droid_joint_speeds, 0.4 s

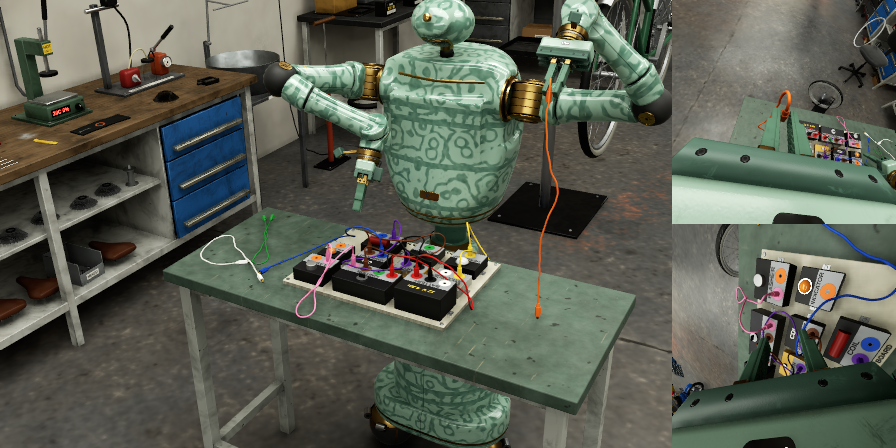R joints 111 26 -120 139 -154 92 -21, 371 -100 1034, 50 1 -87, -79 -41 -46, 40. L joints 118 85 -50 125 141 -127 86, 348 389 1402, 78 -1 -63, 0 -100 2, 11. Torso joints 396. Base. Camera 1938 888 1877, -75 -51 -43, -54 84 -5

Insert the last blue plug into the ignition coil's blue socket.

[-0.11, 0.65, 0.06, 0.10, -0.19, -0.24, 0.29, 0.63, -0.08, 0.12, -0.02, 0.12, -0.13, 0.20, -0.11, 1.00, 0.000, 0.000, 0.000, 0.000]
